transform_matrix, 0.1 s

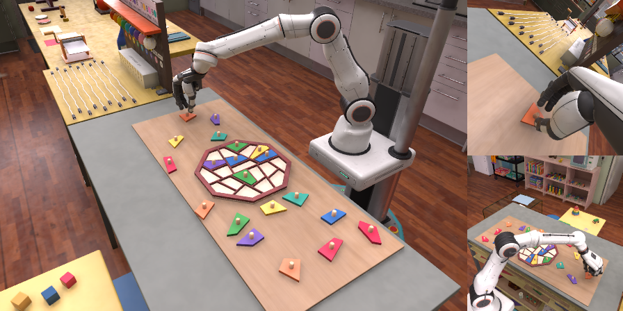R 587 -437 65, -1 0 -100, 19 -98 0, 25, tips 21 43 177, 34 89 178, 9 90 178, -14 57 93, -30 55 85. Base. Camera 1097 796 797, -41 -69 -60, -85 52 -1
matrix: 0.983 0.185 -0.009 0.587 0.185 -0.983 -0.001 -0.437 -0.009 -0.001 -1.000 0.065; gripper: 0.025; thumb: 0.021 0.043 0.177; index: 0.034 0.089 0.178; middle: 0.009 0.090 0.178; ring: -0.014 0.057 0.093; little: -0.030 0.055 0.085
base: 0.000 0.000 0.000

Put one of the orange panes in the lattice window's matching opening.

matrix: 0.983 0.185 -0.009 0.588 0.185 -0.983 0.000 -0.437 -0.009 -0.002 -1.000 0.059; gripper: 0.020; thumb: 0.021 0.047 0.177; index: 0.034 0.085 0.178; middle: 0.009 0.087 0.178
